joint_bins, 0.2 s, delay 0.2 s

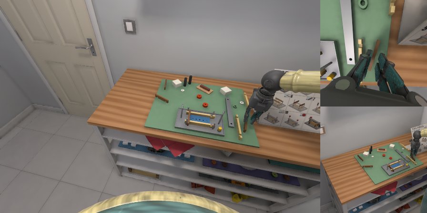R joints 138 60 25 112 -76 -62 -119, 650 -439 74, 1 0 -100, -42 -91 0, 20. Torso joints 650. Base. Camera 132 3 642, 71 3 -70, 5 -100 0

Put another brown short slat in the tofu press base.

124 127 127 127 126 133 129 53 128 128 128 128
